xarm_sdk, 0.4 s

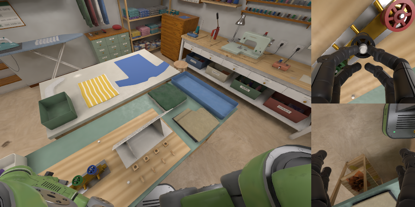R 105 -496 186, 0 0 -100, 0 100 0, 126, tips 18 -74 147, 18 74 147, -18 74 147, -18 -74 147. L 207 474 126, 0 0 -100, 18 98 0, 12, tips 18 14 147, 18 -15 147, -18 -10 146, -18 11 145. Base. Camera 108 -8 850, 65 -7 -76, -10 -99 0
right.set_servo_cartesian([104.7, -496.2, 186.2, 180.0, -0.1, 180.0])
right.set_gripper_position(850)
right.move_thumb(18.4, -73.8, 146.7)
right.move_index(18.4, 73.7, 146.7)
right.move_middle(-18.4, 73.7, 146.7)
right.move_ring(-18.4, -73.7, 146.7)
left.set_servo_cartesian([207.0, 474.3, 126.4, 179.8, 0.0, 169.7])
left.set_gripper_position(83)
left.move_thumb(18.3, 13.8, 146.8)
left.move_index(18.4, -14.6, 146.6)
left.move_middle(-18.4, -10.4, 145.5)
left.move_ring(-18.4, 10.8, 145.5)
base.move(0.0, 0.0, 0.0)

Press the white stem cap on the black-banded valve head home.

right.set_servo_cartesian([104.7, -496.2, 186.1, 180.0, -0.1, 180.0])
right.move_index(18.4, 73.6, 146.7)
right.move_middle(-18.4, 73.6, 146.7)
right.move_ring(-18.4, -73.6, 146.7)
left.set_servo_cartesian([207.5, 474.3, 128.5, 179.9, 0.0, 169.7])
left.set_gripper_position(0)
left.move_thumb(18.3, 4.3, 143.3)
left.move_index(18.4, -1.1, 141.2)
left.move_middle(-18.4, -0.8, 141.3)
left.move_ring(-18.4, 0.3, 141.3)
base.move(0.0, -0.1, 0.0)
